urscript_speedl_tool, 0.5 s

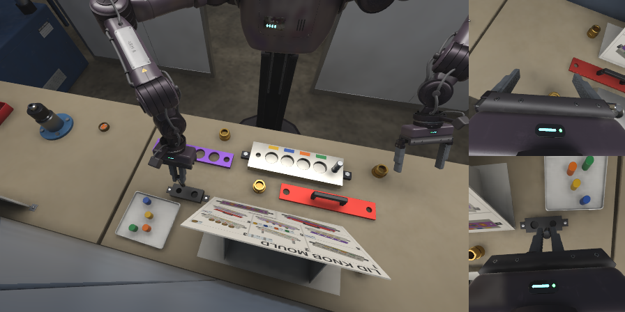R -200 664 278, -8 94 -34, -97 0 23, 15. L 507 630 289, 5 74 -67, -100 0 -7, 110. Base. Camera 767, -4 88 47, 100 4 0

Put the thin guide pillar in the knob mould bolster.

speedl(in_tool([-0.118, -0.180, -0.068, 0.16, 0.02, -0.41]), a=5) # right
rq_move(234) # right
speedl(in_tool([0.000, -0.001, 0.001, 0.00, 0.00, 0.00]), a=5) # left
rq_move(0) # left
set_base([0.000, 0.000, 0.000])
